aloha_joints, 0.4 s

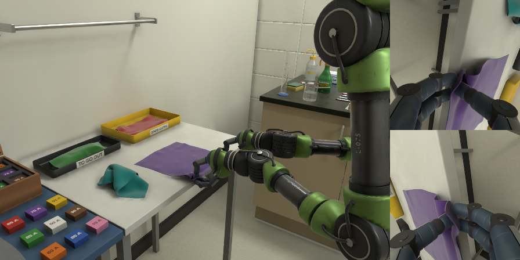R joints -36 -20 114 -78 -41 -98, 489 -81 11, 70 -1 -71, -71 9 -70, 0, tips 0 -6 141, 12 5 143, -12 5 143. L joints -30 -23 115 -76 -33 -99, 491 108 11, 71 -1 -71, 71 8 70, 0, tips 0 5 142, 12 -5 144, -12 -5 145. Torso joints 610. Base. Camera -14 890 549, 51 -77 -37, -83 -56 2
[-0.523, -0.397, 2.016, -1.334, -0.583, -1.729, 0.00, 0.000, 0.005, 0.142, 0.012, -0.005, 0.144, -0.012, -0.005, 0.145, -0.632, -0.355, 1.987, -1.356, -0.710, -1.717, 0.00, 0.000, -0.006, 0.141, 0.012, 0.005, 0.143, -0.012, 0.005, 0.143, 0.610, 0.000, 0.000, 0.000]

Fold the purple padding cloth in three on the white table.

[-0.582, -0.462, 2.069, -1.370, -0.639, -1.688, 0.00, 0.000, -0.016, 0.129, 0.012, 0.014, 0.134, -0.012, 0.014, 0.135, -0.698, -0.415, 2.044, -1.378, -0.774, -1.691, 0.00, 0.000, 0.013, 0.129, 0.012, -0.010, 0.136, -0.012, -0.011, 0.135, 0.610, 0.000, 0.000, 0.000]
